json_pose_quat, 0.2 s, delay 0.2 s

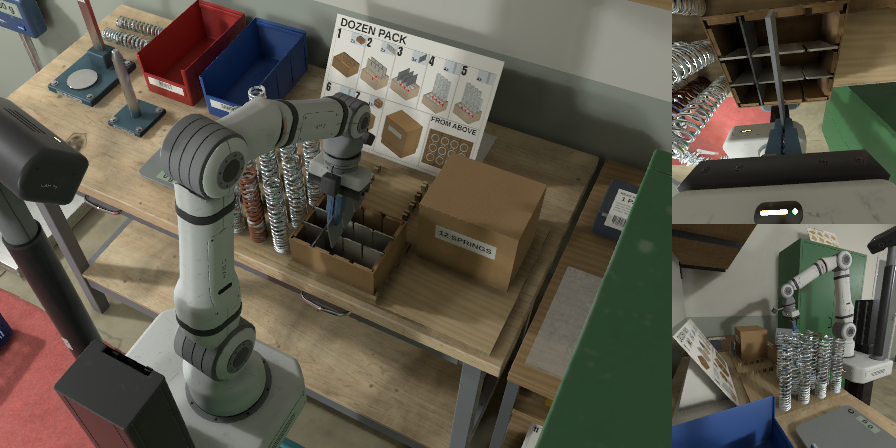R 394 -70 195, -29 0 -96, 0 -100 0, 2. Base. Camera -397 -576 1300, 54 34 -77, 49 -87 -5
{"arm": {"position": [0.394, -0.070, 0.195], "rotation": [0.000, -0.989, 0.001, 0.145], "gripper": 0.002}, "base": [0.000, 0.000, 0.000]}

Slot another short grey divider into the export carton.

{"arm": {"position": [0.394, -0.070, 0.187], "rotation": [0.000, -0.990, 0.000, 0.144], "gripper": 0.000}}
